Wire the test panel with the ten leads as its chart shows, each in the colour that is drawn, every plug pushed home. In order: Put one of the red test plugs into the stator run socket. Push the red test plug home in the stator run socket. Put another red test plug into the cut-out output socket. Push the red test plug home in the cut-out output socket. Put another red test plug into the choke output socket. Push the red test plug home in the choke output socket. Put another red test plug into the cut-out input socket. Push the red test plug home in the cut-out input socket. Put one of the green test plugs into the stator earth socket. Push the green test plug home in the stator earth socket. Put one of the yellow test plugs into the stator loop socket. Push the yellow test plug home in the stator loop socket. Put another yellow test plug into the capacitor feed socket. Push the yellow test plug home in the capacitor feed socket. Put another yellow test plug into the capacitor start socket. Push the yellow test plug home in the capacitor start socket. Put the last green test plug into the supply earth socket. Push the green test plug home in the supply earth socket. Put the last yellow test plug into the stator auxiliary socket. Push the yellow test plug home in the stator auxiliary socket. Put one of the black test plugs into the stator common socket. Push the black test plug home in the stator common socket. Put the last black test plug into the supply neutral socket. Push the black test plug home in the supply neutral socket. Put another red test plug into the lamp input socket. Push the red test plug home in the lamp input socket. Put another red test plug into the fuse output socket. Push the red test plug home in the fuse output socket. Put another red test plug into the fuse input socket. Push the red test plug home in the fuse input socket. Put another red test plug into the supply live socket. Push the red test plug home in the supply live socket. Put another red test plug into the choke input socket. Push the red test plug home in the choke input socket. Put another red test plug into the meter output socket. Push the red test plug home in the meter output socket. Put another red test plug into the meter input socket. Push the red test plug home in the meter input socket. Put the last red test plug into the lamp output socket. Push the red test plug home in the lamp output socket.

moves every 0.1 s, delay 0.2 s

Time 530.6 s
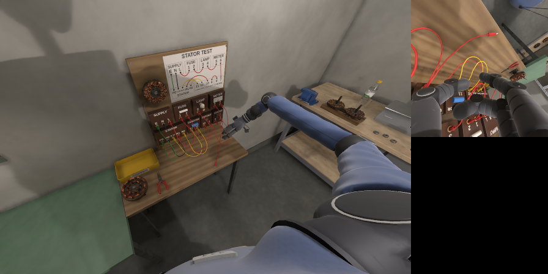C546 R529684429430571491481469407000t500469670i515508677m485475620e641613342 E480545

R492519478501480500500e483480527
R492520477500480499500e479481528
R492519478501480499500e476482529
R492519477501480500500e474482529
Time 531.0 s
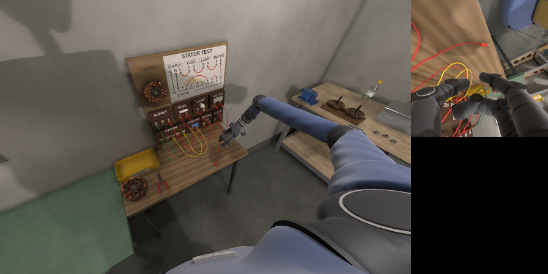C546 R525693419435571471510470405000t500469670i515508677m485475620e634606352 E480545

R492521477501480500500e470483530
R492522478501480499500e466484530
R491524480501480499500e460486531
R492527483501481500500e457487530
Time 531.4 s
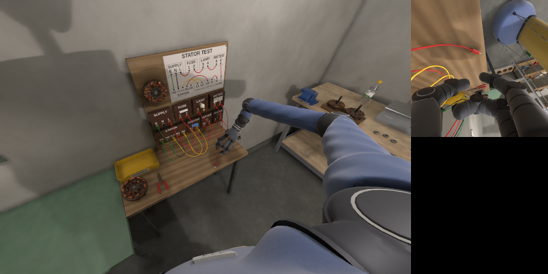C546 R523701411444571457534472410000t500469670i515508677m485475620e627600360 E480545

R494528487500484500500e455488529
R496527491500486499500e455490525
R498523495501489499500e461496519
R498518497501492499500e467498514
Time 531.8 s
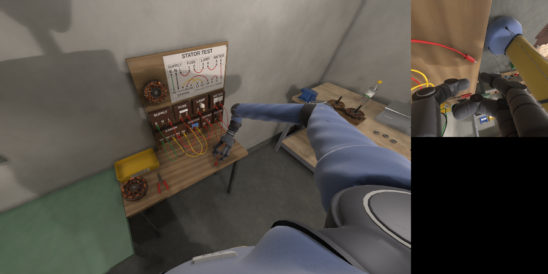C546 R521713404456570444555472422000t500469670i515508677m485475620e612594371 E480545

R500510497501496499500
hold
R500499498
hold
